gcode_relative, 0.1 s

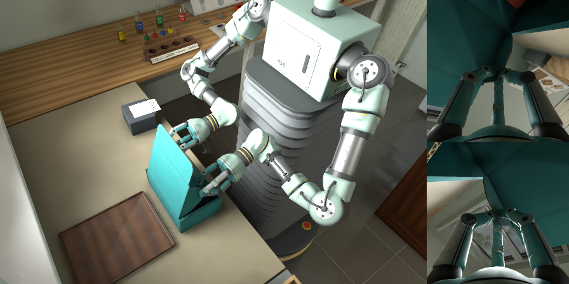R 502 -107 164, 98 -8 -19, 21 45 87, 0, tips 0 -7 146, 8 5 147, -6 2 145. L 505 108 170, 97 7 -25, -25 46 -85, 0, tips 0 8 146, 8 -5 147, -6 -1 145. Base. Camera 789 549 989, -39 -54 -75, -83 56 2

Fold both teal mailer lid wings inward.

T1 G91 G1 X-3.6 Y-1.3 Z-5.8 A-0.4 B-1.6 C0.6 S10.2
T2 G91 G1 X-3.6 Y0.8 Z-5.2 A0.3 B-0.7 C-0.9 S9.5
